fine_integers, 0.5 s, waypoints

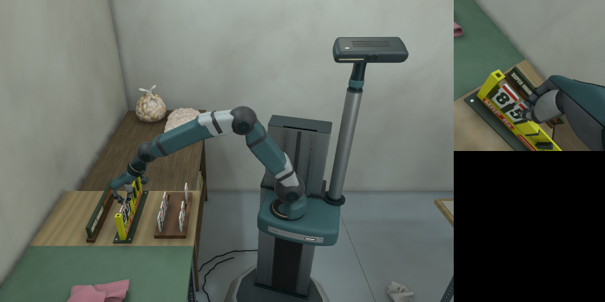R 276 -590 964, -4 0 -100, 38 -93 -1, 3, tips 14 38 125, 20 56 125, 4 55 126. Base. Camera 1122 105 1803, -81 -27 -52, -31 95 -1
27563,-59040,96384,-30781,-6031,684,280,1444,3763,12521,2033,5593,12532,417,5493,12556,0,0,0

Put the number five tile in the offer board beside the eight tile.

27571,-57911,99138,-30792,-5955,618,2603,1459,2606,12425,2034,6775,12529,386,6570,12560,-1,0,0
